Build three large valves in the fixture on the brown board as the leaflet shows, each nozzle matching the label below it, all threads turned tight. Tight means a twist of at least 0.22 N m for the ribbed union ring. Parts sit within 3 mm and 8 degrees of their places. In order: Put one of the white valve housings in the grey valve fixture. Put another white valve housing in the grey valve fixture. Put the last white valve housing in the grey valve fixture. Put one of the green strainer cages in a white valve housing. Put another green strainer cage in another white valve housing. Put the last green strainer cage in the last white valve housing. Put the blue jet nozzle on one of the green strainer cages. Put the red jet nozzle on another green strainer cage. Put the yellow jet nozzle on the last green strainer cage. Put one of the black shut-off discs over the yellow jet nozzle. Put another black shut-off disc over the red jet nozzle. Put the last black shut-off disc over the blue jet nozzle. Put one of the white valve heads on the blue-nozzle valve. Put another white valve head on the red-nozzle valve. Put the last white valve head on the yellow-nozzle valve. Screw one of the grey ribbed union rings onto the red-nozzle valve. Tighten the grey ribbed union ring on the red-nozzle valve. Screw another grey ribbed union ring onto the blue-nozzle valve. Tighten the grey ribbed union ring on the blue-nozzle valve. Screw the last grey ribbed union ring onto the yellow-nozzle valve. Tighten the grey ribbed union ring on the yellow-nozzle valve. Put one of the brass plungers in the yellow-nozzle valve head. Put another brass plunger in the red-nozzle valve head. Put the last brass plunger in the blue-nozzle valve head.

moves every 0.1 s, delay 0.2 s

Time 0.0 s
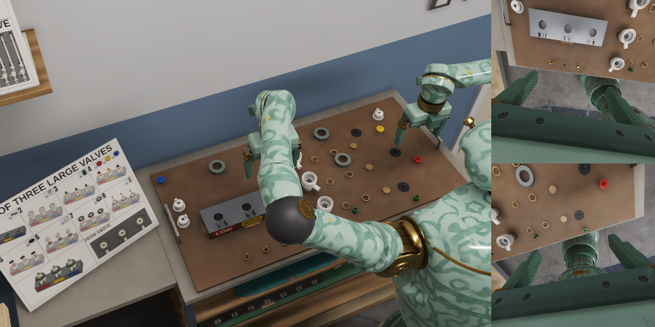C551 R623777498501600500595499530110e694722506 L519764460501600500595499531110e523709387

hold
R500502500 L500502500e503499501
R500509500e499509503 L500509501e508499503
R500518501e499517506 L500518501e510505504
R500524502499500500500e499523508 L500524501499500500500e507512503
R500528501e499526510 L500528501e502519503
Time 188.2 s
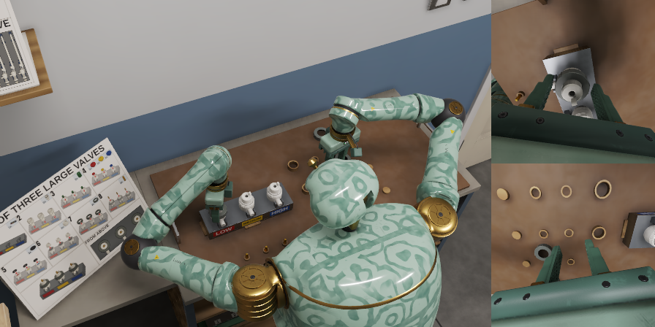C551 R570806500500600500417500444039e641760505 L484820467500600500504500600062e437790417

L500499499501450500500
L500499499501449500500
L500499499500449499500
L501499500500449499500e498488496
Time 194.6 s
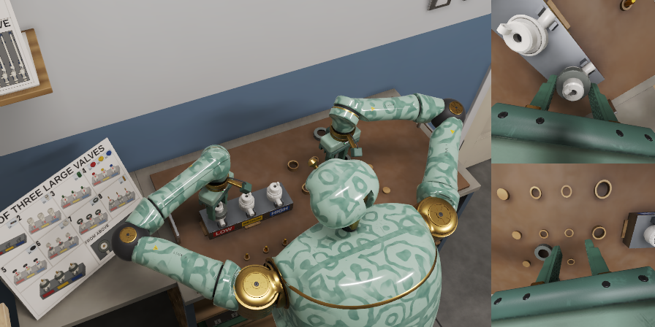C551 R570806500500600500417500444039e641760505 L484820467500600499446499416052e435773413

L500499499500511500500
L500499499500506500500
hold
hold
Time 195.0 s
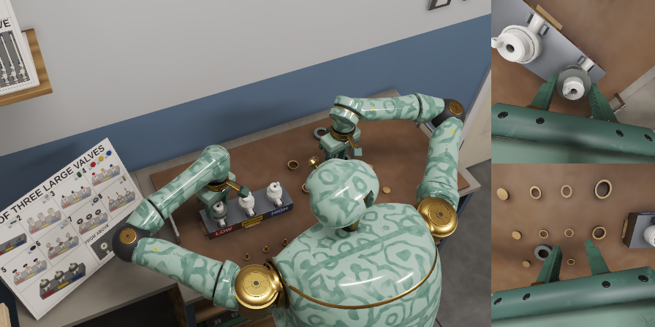C551 R570806500500600500417500444039e641760505 L484820467500600500433500426051e435774414

L500499499500502500511
hold
hold
hold
L501500499
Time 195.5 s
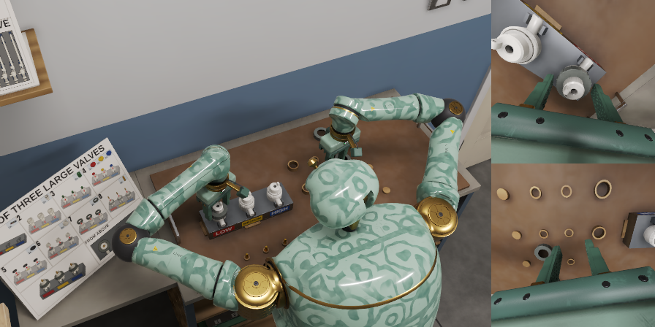C551 R570806500500600500417500444039e641760505 L484820467499600500432499427062e435774414

hold
hold
R503493504500494500530 L500489499
R506488511500488500500 L500478499
R512492521500481500500 L500469499501497500500
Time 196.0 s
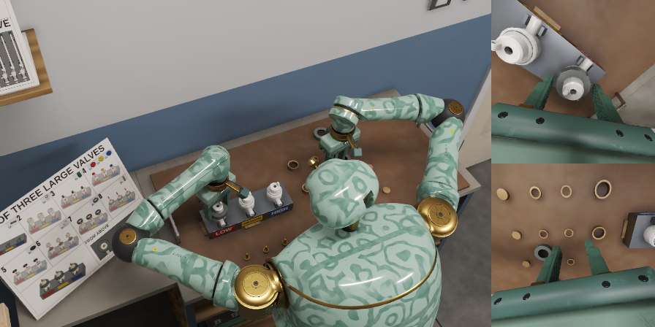C551 R570806500500600500417500444039e641760505 L484820467500600500432499427062e435774414

R517501529500475500500 L497465499500492499500
R518512534500472500500 L489467497500487499500
R518519534501470500500 L481474495500484500500
R516526530501470500500 L473488493500482500500
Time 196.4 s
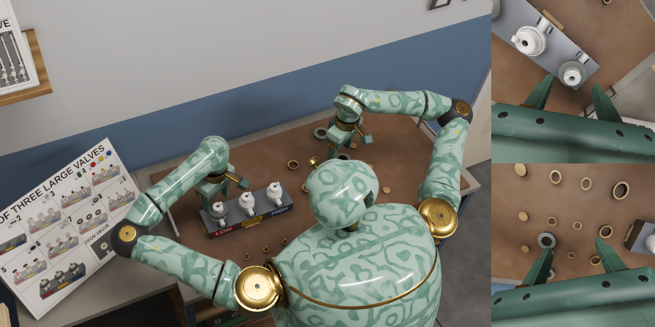C551 R574804508500600499435500424069e646759503 L483808467500600500436500423062e436766413

R514530527501470500500 L469499493500482500500
R511531520501473500500 L471507494500484500500
R508530514501477500500 L476510494500486500500
R505523508501483500500 L484509495500490500500
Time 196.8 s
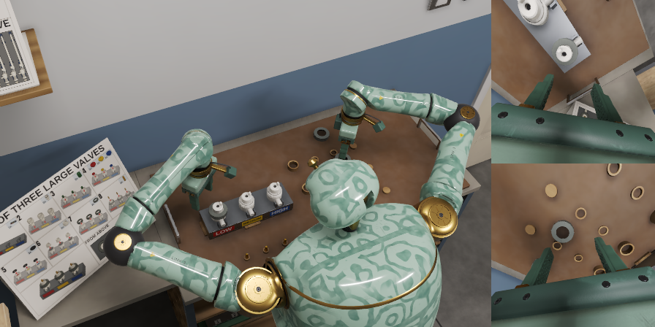C551 R582815522500600499474499403069e651763502 L472802464500600501457501409062e434763404

R502515503500489500500 L490507497500494500500
R501507501500495500500 L495504499500497501500
hold
hold
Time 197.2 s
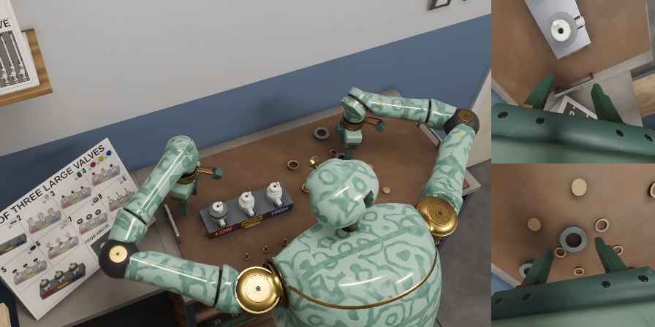C551 R584825526500600499501499400069e652767503 L464806463501600501472501404062e432766399

L501499499500500500500
R500501499
R499510498
R498519498
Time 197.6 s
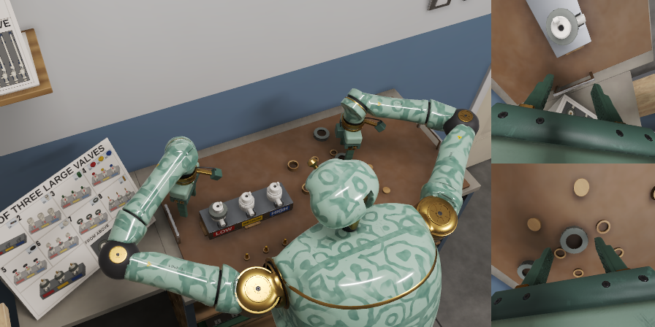C551 R584826526500600500502500400069e652768503 L464806463500600501473501404062e432766399

R498519499
R499514499
R500508499
R500505500
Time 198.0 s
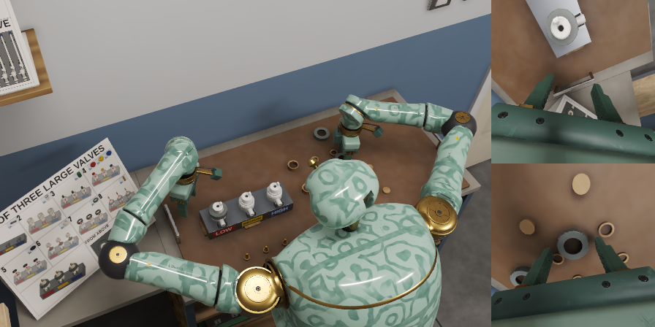C551 R583832526500600499502499400069e651771503 L464806463500600500473500404062e432766399

hold
hold
hold
R501499499501500500460
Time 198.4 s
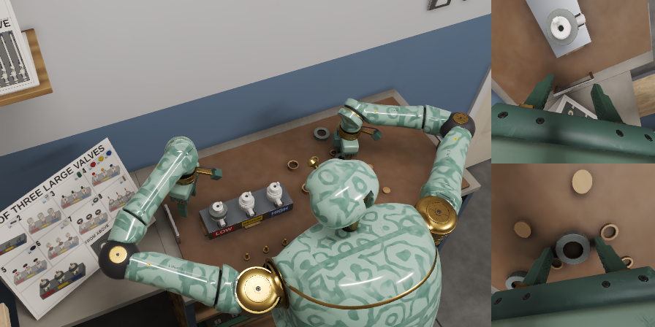C551 R583835526500600499502499400069e651772504 L464806463500600500473501404062e432766399

R501499499501500500460
R500500499500500500460
R500500500500500500490
R500499500500500500490
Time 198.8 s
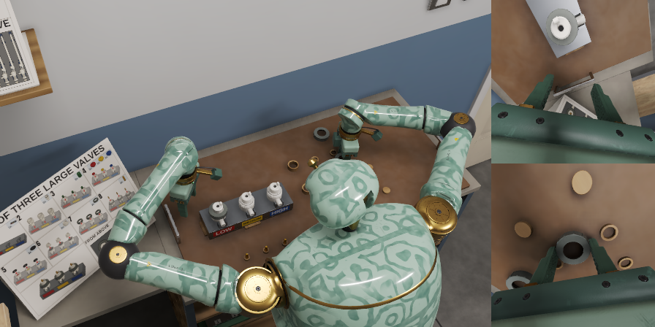C551 R583835526500600500502500400052e651772504 L464806463500600500473501404062e432766399

R500499500500500500490
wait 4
R499491498
R496482496
R486476489
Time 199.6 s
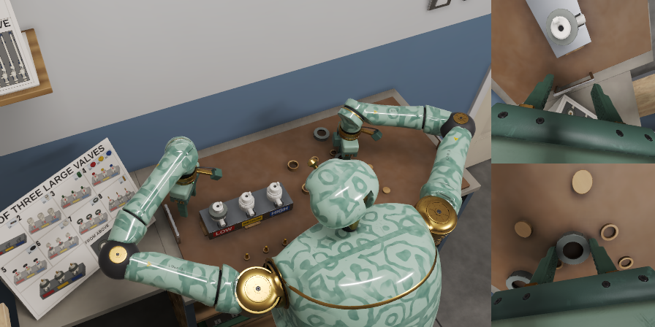C551 R583835526500600500502500400051e651772504 L464806463500600500473501404062e432766399

R476475481
R468475475
R465477473
R464479472
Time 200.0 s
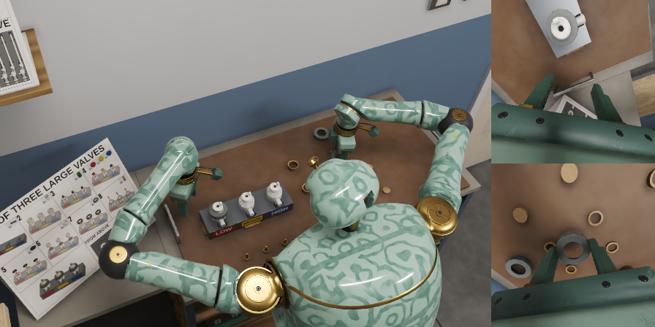C551 R577826522500600500502500400051e647768505 L464806463500600500473500404062e432766399

R464481472
R462482471
R462483471
R462484471
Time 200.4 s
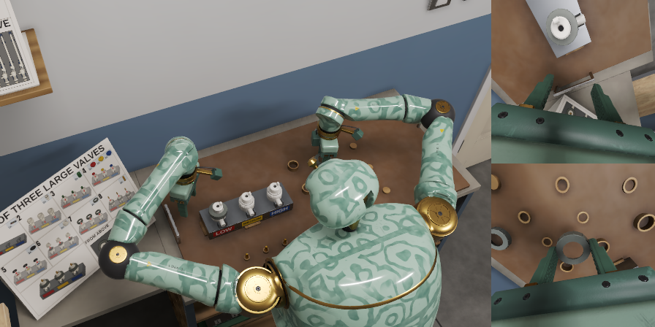C551 R562817510501600501502501400051e633762508 L464806463500600500473500404062e432766399

R462486471
R462488470499499501500
R463490471
R465492474500500501500
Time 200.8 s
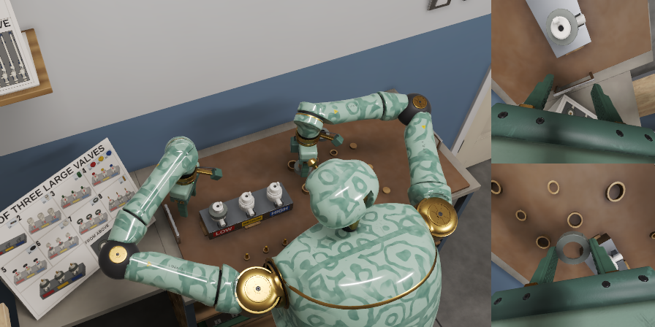C551 R545810498501600501502501400051e615758508 L464806463500600500473500404062e432766399

R470496477
R478500483
R486503489
hold
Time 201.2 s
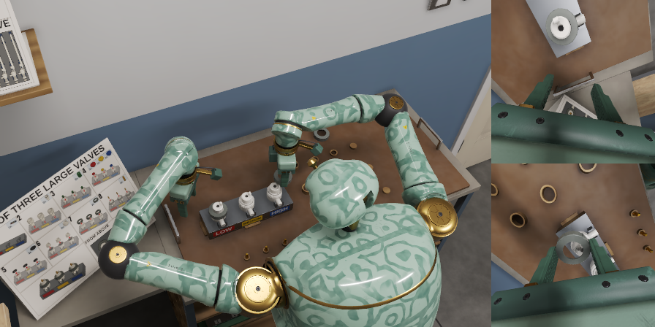C551 R529807487500600500503500400051e599756505 L464806463500600500473500404062e432766399

R499501499
hold
hold
R500504500
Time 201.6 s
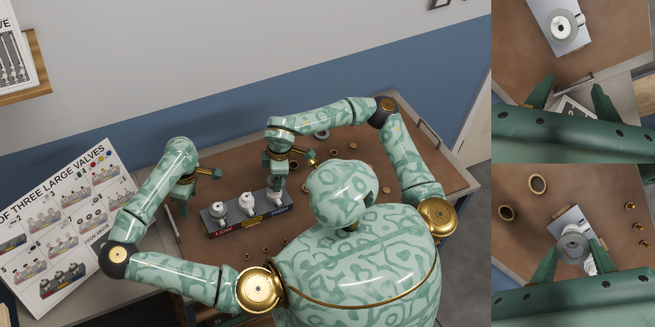C551 R526808484500600500503500400051e595756504 L464806463500600500473500404062e432766399

R499508501
R499510501
R500510500
R501510500
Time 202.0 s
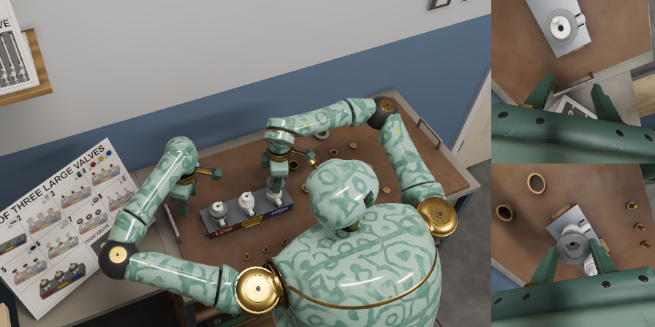C551 R525810484500600500503500400051e595757504 L464806463500600500473501404062e432766399

R501510500
R500509499
R500507499
R501505499
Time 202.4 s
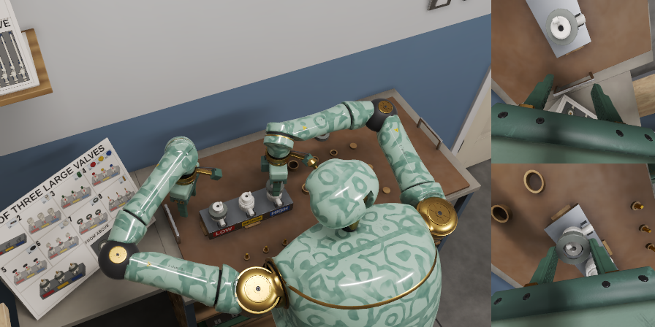C551 R525815485500600500503500400051e595760505 L464806463500600500473501404062e432766399

R501504500
R500503500
R500503500
hold
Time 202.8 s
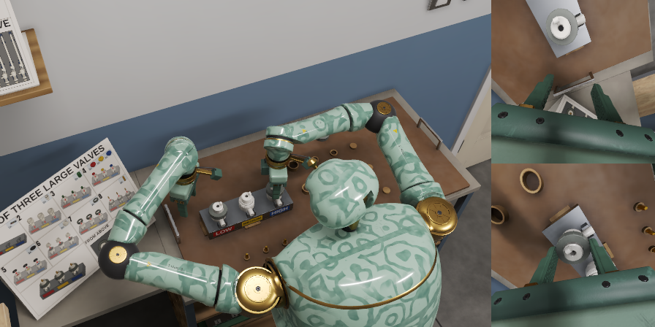C551 R525817485500600500503500400051e594762505 L464806463500600500473501404062e432766399

hold
R500500499499508500500
R500501499499519500500
R500501499500532500500
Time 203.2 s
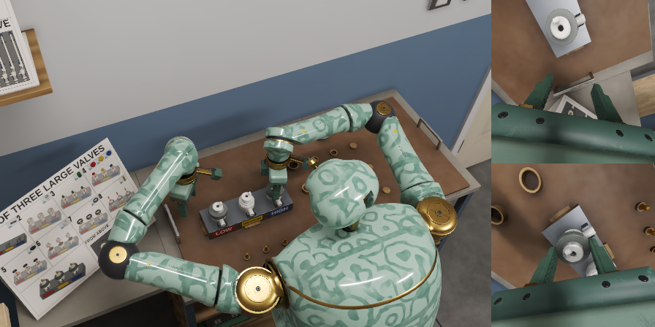C551 R525818485500600500503500400051e594762505 L464806463500600501473501404062e432766399

R500501499500542500500
R500500499499547500500
R500500500499549501500
R500500500499549501500
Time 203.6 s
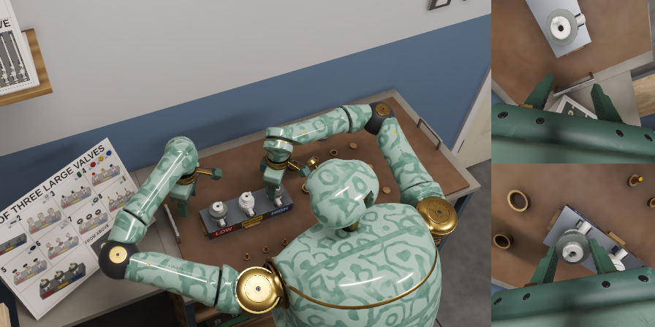C551 R525818485500600501460501408051e594764506 L464806463500600500473501404062e432766399

R501500499499549500500
R500500499499549500500
R500500499500549500500
R500500499500548500500
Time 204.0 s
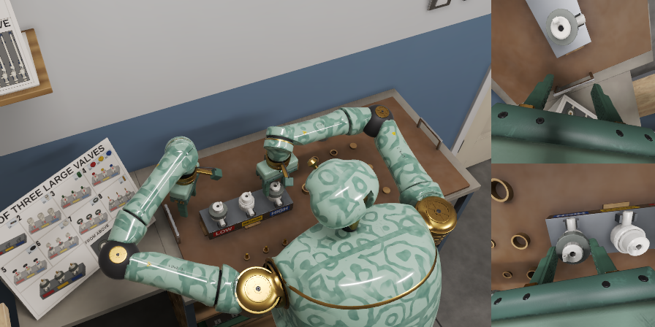C551 R525818485500600500409500459051e594768506 L464806463500600500473501404062e432766399

R500500499499548500500
R500500500499548500500
R500500500499548500500e496515500
R500500499500549500500
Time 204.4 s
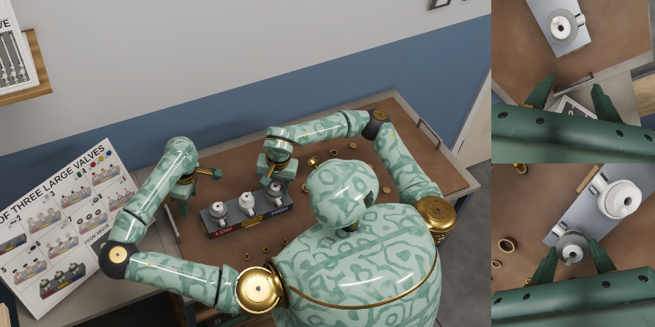C551 R525818485500600500405500531051e593772507 L464806463500600500473501404062e432766399

R500500500500549500500
R500500500500548500500
R500500500500546500500
R500500500500536501500
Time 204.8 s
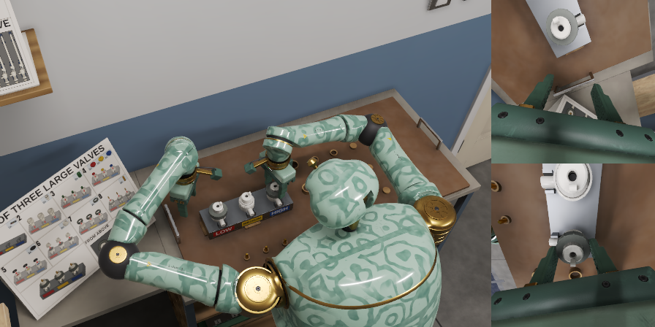C551 R525818485500600500450500586051e592778507 L464806463500600500473501404062e432766399

R500500500500524501500
R500500500500512500500
R500500500500504500500
hold
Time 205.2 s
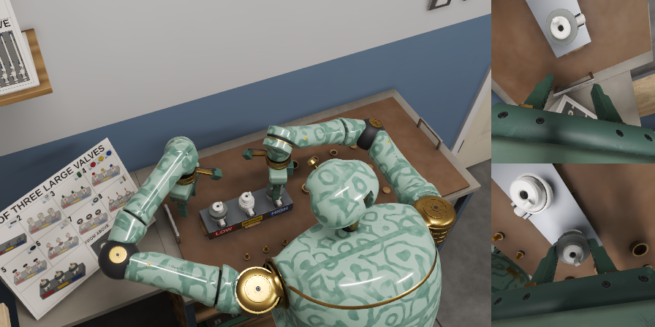C551 R525818485500600500502500600051e592782507 L464806463500600501473501404062e432766399

hold
R500500500501500500512
hold
hold
